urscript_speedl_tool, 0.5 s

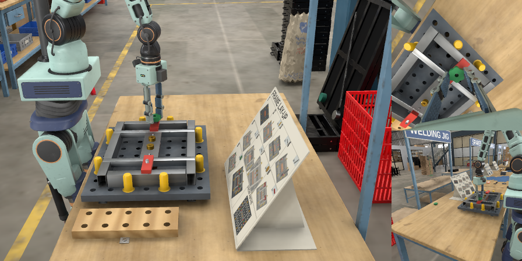R -152 579 1388, 0 100 0, 52 0 85, 42. Base. Camera 1523, -1 42 91, 100 2 0

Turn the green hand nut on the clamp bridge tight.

speedl(in_tool([0.000, 0.001, 0.000, 0.00, 0.00, 1.77]), a=5)
rq_move(194)
set_base([0.000, 0.000, 0.000])
